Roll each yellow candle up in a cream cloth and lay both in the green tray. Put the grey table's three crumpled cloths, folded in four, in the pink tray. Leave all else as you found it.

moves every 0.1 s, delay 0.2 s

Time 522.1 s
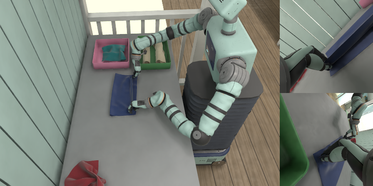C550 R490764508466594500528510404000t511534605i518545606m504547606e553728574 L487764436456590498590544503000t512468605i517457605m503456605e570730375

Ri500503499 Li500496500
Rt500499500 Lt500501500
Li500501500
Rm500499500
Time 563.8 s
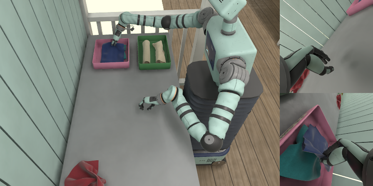C550 R453749573461590518466504406001t513529605i518542606m503543605e547713582 L507750430472596499595527488018t513476604i518445605m503445605e576716361

R501504504498499501500
R501506504498499501500
R502506504498499501500
R502505503498499501500
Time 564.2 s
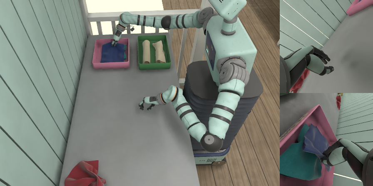C550 R453751574461590516467502406001t513529605i518542606m503543605e547713582 L507750430472596499595527488018t513476604i518445605m503445605e576716361

R502506502498499501500
R502506502497499501500
R502506502497499501500
R502506501498499501500
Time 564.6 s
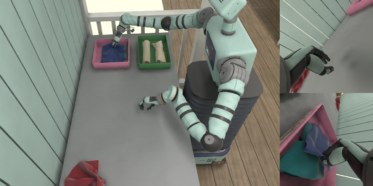C550 R453755575459590512469499405001t513529605i518542606m503543605e547714581 L507750430472596499595527488018t513476604i518445605m503445605e576716361

R502504500
R502502500499500501500
hold
R501499500
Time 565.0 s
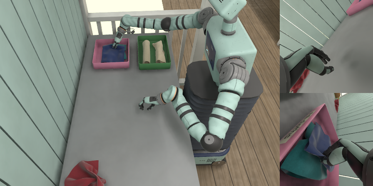C550 R453757576458590509470496405001t513529605i518542606m503543605e547715580 L507750430472596499595527488018t513476604i518445605m503445605e576716361

hold
hold
R502498500
Rt500500499i500502500m500503500
Rt500496500i500509501m500509501
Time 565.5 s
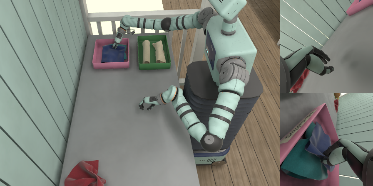C550 R453758576457590508470495405001t513529605i518542606m503543605e547715580 L507750430472596499595527488018t513476604i518445605m503445605e576716361

R501498500t500493500i500515501m500513500
Ri500512500
hold
Ri500502499
